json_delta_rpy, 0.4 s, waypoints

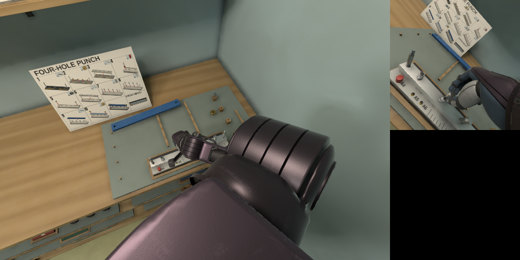R 331 -226 116, 0 0 -100, 95 -32 0, 10, tips 12 28 105, 20 50 106, 6 50 105, -8 35 50, -18 34 45. Base. Head -48 60. Camera 93 -52 762, 33 -37 -87, -75 -67 0

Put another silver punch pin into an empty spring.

{"arm": {"position": {"x": -0.1, "y": -0.3, "z": -9.0}, "grip": 0.00, "thumb": {"thumb_x": 1.0, "thumb_y": 5.0, "thumb_z": -2.0}, "index": {"index_x": -0.7, "index_y": -3.0, "index_z": -1.0}, "middle": {"middle_x": -0.7, "middle_y": -2.3, "middle_z": -0.6}, "ring": {"ring_x": 0.0, "ring_y": 0.0, "ring_z": 1.0}, "little": {"little_x": 0.4, "little_y": 0.1, "little_z": 0.0}}, "base": {"forward": 0.1, "left": -0.1, "turn_left": 0.0}, "head": {"pan": 0.1, "tilt": -0.1}}
